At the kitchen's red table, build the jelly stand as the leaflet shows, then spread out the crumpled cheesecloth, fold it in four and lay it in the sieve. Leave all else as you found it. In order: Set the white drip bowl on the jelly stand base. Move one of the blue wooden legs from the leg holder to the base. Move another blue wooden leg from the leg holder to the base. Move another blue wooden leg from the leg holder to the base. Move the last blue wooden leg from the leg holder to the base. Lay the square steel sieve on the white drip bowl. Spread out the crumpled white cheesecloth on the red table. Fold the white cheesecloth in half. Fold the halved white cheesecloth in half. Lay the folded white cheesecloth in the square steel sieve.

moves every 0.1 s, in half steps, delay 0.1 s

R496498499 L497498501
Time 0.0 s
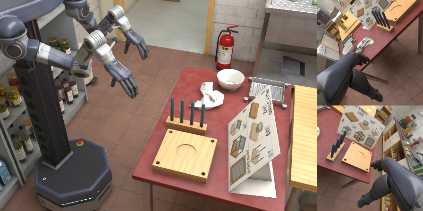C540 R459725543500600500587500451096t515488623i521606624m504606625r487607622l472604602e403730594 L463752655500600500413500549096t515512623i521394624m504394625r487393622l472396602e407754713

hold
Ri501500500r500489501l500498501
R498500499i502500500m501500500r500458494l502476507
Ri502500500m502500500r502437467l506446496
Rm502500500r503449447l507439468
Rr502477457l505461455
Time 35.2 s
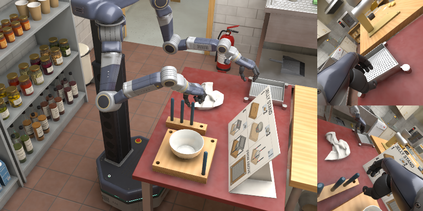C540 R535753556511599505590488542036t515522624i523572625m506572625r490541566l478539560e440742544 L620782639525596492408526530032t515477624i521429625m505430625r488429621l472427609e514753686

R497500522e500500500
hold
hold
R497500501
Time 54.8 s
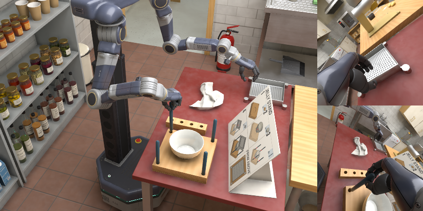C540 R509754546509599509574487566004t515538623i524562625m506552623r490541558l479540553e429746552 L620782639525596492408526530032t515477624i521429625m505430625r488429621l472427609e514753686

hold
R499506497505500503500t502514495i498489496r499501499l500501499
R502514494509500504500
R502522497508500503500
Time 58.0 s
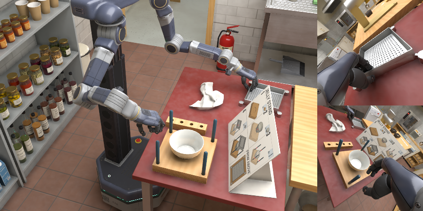C540 R484739488502600503596497526036t515521624i524573625m507572625r490541566l479539559e419724530 L624797637525596491409526532000t515461623i523450624m505447624r488444621l475439609e517752685

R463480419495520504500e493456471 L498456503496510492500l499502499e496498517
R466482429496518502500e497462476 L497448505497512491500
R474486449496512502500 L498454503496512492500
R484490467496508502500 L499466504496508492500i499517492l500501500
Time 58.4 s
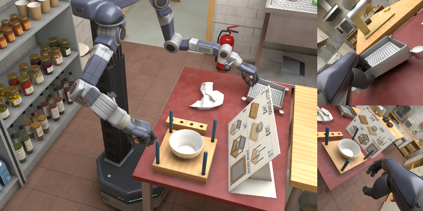C540 R477736472500600501599500514036t515521624i524573625m507572625r490540566l479539559e418716525 L624788638529595487414532539000t515460623i520447625m505447624r488446621l474440608e516752688

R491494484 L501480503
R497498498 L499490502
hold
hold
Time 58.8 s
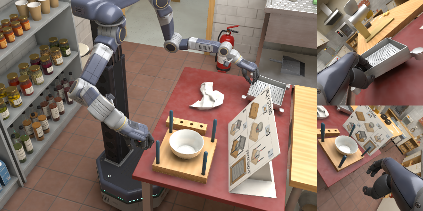C540 R477735469500600500599500512036t515521624i524573625m507572625r490540566l479539559e419715524 L624785638531594486415534540000t515460623i523448625m505447624r488446621l475440609e516752689

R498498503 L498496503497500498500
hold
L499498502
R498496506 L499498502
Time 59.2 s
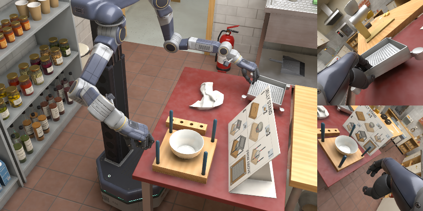C540 R476735470500600500599500512036t515521624i524573625m507572625r490540566l479539559e419715524 L624785638531594486415534540000t515460623i523447625m505447624r488446621l475440609e516752689

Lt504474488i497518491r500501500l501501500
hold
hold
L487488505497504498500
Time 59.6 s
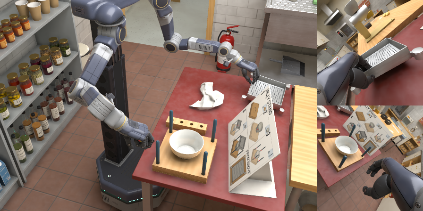C540 R476735470500600500599500512036t515521624i524573625m507572625r490540566l479539559e418715525 L624785638531594486415534540000t515460623i520447625m505447624r488445621l475440609e516752689

L472480510495508497500
L457470514495510497500
L443462519494514498500
L429452522491518496500
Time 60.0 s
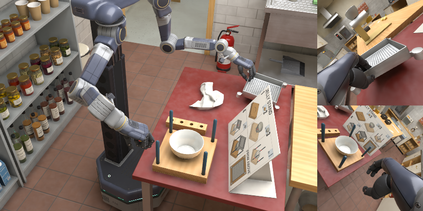C540 R476735470500600500599500512036t515521624i524573625m507572625r490540566l479539559e418715525 L615780640531593481419536546000t515460623i520447625m505447624r488445621l475440609e507754688

L421444524491520496500
L415440522491522496500
L414440516491526496500r500502499l499500500
L415442505491530496500
